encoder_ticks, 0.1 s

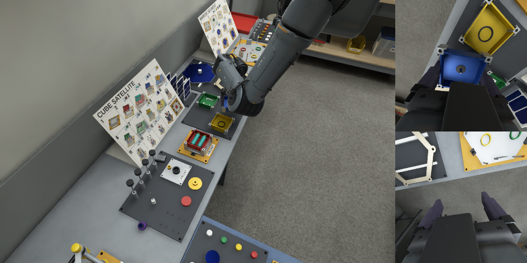R joints -17 102 -45 129 -30 -23 112, 170 -440 215, 0 0 -100, 0 -100 0, 94. L joints 15 14 -60 88 -73 -69 -116, 255 15 79, 0 0 -100, 92 39 -1, 87. Torso joints 707. Base. Camera 48 858 862, 28 -59 -76, -90 -43 0
1857,3211,1536,3513,1710,1792,3322,94,2223,2202,1360,3045,1217,1266,729,87,707,0,0,2048

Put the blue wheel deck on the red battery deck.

1857,3208,1537,3511,1710,1790,3321,94,2158,2229,1467,3077,1215,1235,884,77,708,0,0,2048
